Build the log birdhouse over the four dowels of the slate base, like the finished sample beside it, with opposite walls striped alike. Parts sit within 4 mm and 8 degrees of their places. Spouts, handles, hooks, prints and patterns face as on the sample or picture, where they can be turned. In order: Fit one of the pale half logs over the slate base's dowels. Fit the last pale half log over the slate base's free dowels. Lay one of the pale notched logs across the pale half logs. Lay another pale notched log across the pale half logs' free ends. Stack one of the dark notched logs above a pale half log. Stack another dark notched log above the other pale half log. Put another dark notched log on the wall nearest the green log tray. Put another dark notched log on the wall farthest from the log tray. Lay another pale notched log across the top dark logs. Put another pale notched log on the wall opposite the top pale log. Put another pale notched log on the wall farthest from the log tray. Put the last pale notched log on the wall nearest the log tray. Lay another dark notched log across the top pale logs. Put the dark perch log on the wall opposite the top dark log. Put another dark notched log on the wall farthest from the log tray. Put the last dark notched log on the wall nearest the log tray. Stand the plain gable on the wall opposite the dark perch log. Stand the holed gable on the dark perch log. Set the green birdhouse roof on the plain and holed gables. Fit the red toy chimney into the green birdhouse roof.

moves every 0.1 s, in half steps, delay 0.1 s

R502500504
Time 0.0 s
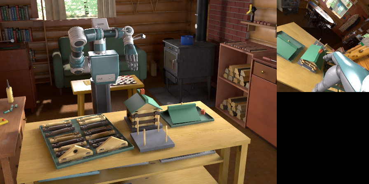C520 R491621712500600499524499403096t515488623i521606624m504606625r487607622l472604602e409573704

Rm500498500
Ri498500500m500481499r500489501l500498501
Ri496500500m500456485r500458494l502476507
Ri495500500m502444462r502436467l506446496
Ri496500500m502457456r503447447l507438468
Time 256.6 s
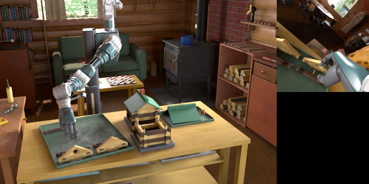C520 R416676582502600501536500407027t515526624i524568625m506567625r490540566l479539559e411634687

R480538501
R488540504
R495538504
R498532506499498502500
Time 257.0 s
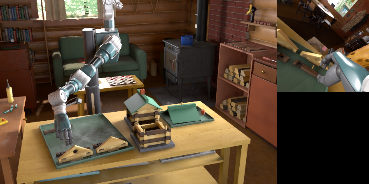C520 R410684582502600501536500407027t515526624i524568625m506567625r490540566l479539559e412634685

R503518507
R502506508
hold
hold
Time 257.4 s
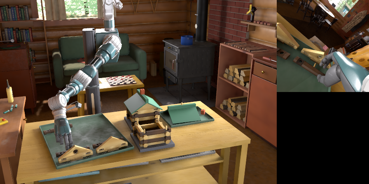C520 R410689582502600500537500407027t515526624i524568625m506567625r490540566l479539559e414634685

hold
R502508508
R500518512
R501526510501500498500
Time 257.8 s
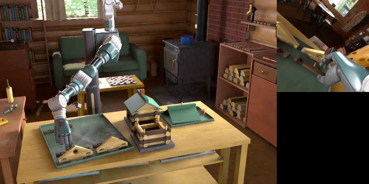C520 R409691582502600500537500407027t515526624i524568625m506567625r490540566l479539559e414635685

R502526508
R505522508
R505516510
R503508509
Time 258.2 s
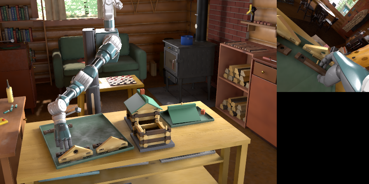C520 R409696582503600501537500407027t515526624i524568625m506567625r490540566l479539559e416635684

hold
hold
hold
hold
hold
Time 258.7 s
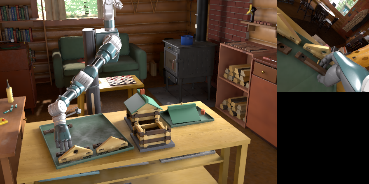C520 R409697582503600501537500407027t515526624i524568625m506567625r490540566l479539559e417635683

hold
R503494509
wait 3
R505496510t500505500i499495500m500495500
R505498510
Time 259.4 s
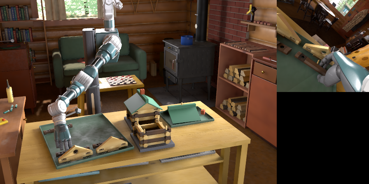C520 R409697582503600501537500407027t515526624i524568625m506567625r490540566l479539559e416635683

Rt500505500i500494500
Rt500499500i500494500m500495500
Rt501505498i500497499m500498499
R503494509t501512497i499496498m500496498r500500497l500501498
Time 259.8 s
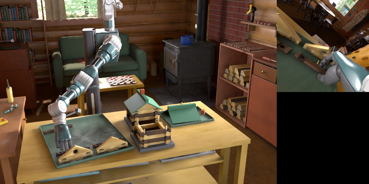C520 R409697582503600501537500407020t515528625i524562626m506562626r490540566l479539559e416635683

R503480509t502519494i499495497m500496497l501500497
R505462508t502517496m500495498r500500497l501501497
R507446507i499492498m499493498r500500497l501501497
R509438508499496502500t501514496m499492497r500500497
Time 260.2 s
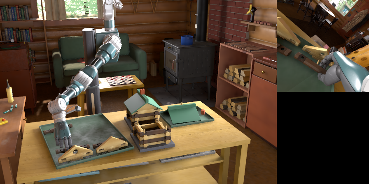C520 R409691582503600501537500407017t515531624i524563625m507563625r490540562l479540556e414635685

R513440509499492502500r500500497l500500498
R516446508500490500500r500500497l500500498
R523452508500486500500
R530456510500482500500r500501497l500501498
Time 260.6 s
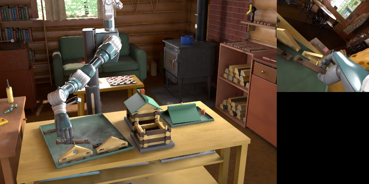C520 R411681583502600501542500409017t515531624i524563625m506563625r490540559l479540554e411633686

R534462510500476500500
R537468512500474500500
R543474514500470500500r499501499l500501499
R545478515500468500500
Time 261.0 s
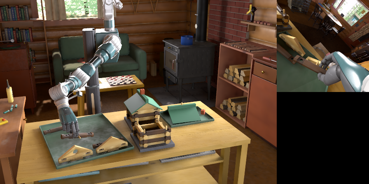C520 R418674584502600501557499418017t515531624i524563625m506563625r491541557l479541552e411631684

R548484514500466500500
R548488517500464500500r500502499
R552492519500462500500
R553492520500462500500
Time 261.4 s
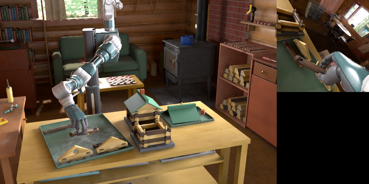C520 R429671586502600501578499438017t515531624i524563625m506563625r490543556l478542551e414629681

R553494520500462500500
R553496520500462500500
R553496520502460501500
R552494522502460501500
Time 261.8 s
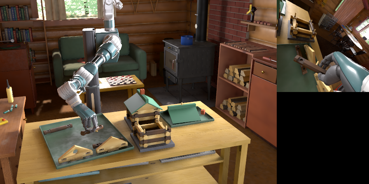C520 R438670589501600501591499459017t515531624i524563625m506563625r490543556l478542551e418628678

R551494524500462500500
R551496524500462500500
R551496524502460501500
R553494525501460503500
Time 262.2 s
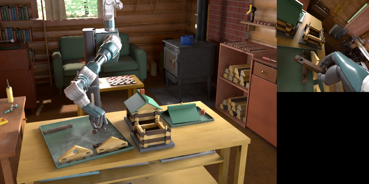C520 R449669592500600501599500486017t515531624i524563625m506563625r490543556l478542551e423625674

R552494527501462503500
R551494528499462504500
R549496527499462504500
R549496527499462504500
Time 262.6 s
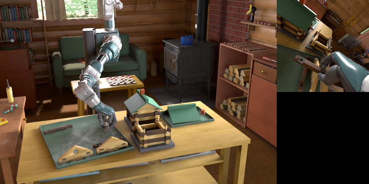C520 R459668596498600501599502515017t515531624i524563625m506563625r490543556l478542551e430623671

R550496525499462504500
R551494524499460504500
R552494522498460503500
R551496524499462502500
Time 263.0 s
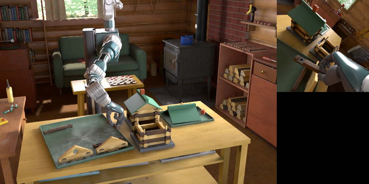C520 R469668599495600499590505542017t515531624i524563625m506563625r490543556l478542551e437620668

R550496525499462502500
R550494525498462503500
R549494527498462503500
R548496529498462503500
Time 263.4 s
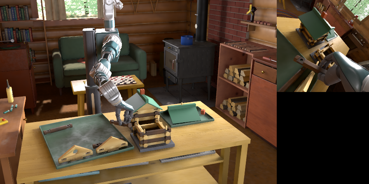C520 R479667602494600495575508565017t515531624i524563625m506563625r490543556l478542551e445618665

R546496528499460502500
R545496529500460500500
R545494529500462500500
R546494532500462500500
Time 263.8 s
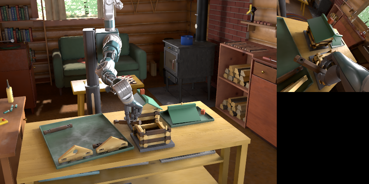C520 R489667606494600493554509584017t515531624i524563625m506563625r490543556l478542551e454615664

R544494536500462500500
R540496541501462498500
R539496542501460498500
R541496543500460500500
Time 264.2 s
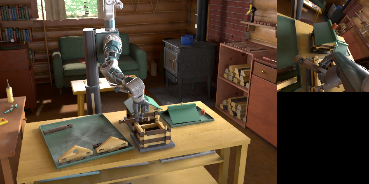C520 R500666612498600491525509596017t515531624i524563625m506563625r490543556l478542551e462613663

R541496548500462500500m500494497
R538496556500462500500e509502501
R536498559504462501500e510488499
R534498558507462500500e516468494
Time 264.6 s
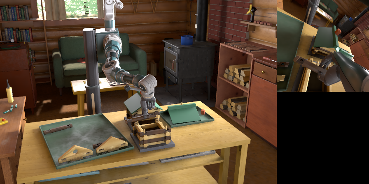C520 R508665619500600490500510600017t515531624i524563625m506563625r490543556l478542551e463614664

R533498555510464499500e523462494
R528500552512466500500
R518510538511476502500
R509514523511486502500e534490506
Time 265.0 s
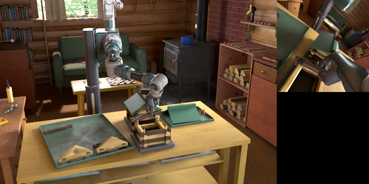C520 R515665629501600497475503597017t515531624i524563625m506563624r490543556l478542551e466609663

R500512512506494502500e527496503
hold
R493502510
hold
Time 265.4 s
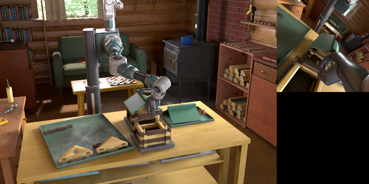C520 R516667629500600501471499596017t515531624i524563625m506563624r490543556l478542551e471606663

hold
hold
R498500511498500506500e517504504
R498498511497500512500e526498505
R501498510496500514500e529496507
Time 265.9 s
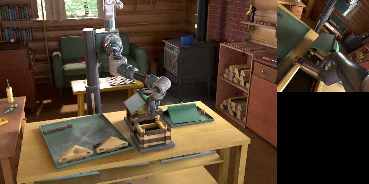C520 R516668630499600501471499596017t515531624i524563625m506563624r490543556l478542551e472606663

R499498509496500514500e534498506
R499500509496500514500e532500509
R499498509496502514500e535500508
R499502509497502515500e542504513
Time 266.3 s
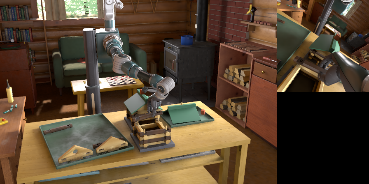C520 R517667630489599498471498596017t515531624i524563625m506563624r490543556l478542551e477603664

R502500508497500515500i498491497m500494498e547502516
R503498507496498509500
R501496506497500505500
hold
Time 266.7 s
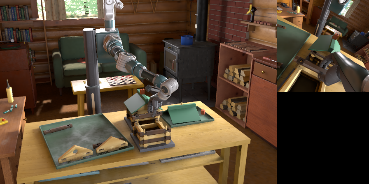C520 R517667630480598496471498596017t515531624i524563625m507563625r490543556l478542551e482602665

R498500506499500502500
hold
hold
hold
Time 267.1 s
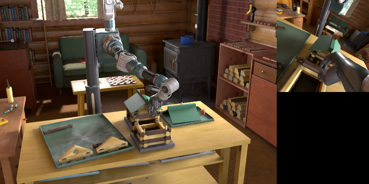C520 R517667630478598495471498596017t515531624i523563625m507563625r490543556l478542551e483602665

R501502510
R503504509502502501500e530508512
R505506508e535508516
R506504506
R500506507
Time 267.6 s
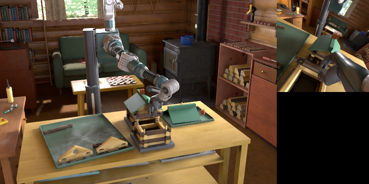C520 R518668630478597496472497596017t515531624i523563625m507563625r490543556l478542551e486602666

R497508508500500500500
R497510508
R499512509
hold
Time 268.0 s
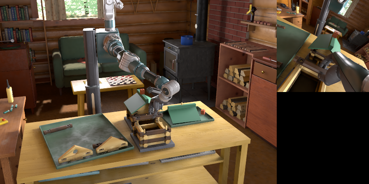C520 R518670630478598497472497596017t515531624i523563625m507563625r490543556l478542551e487604667

hold
R496498509
hold
hold
